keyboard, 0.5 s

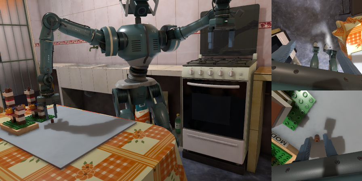R -489 367 1048, 0 100 0, 91 0 42, 33. L 402 37 972, 0 100 0, -93 0 -37, 110. Base. Camera 411, -1 23 97, 100 6 0

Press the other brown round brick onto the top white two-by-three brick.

R> f12 w1
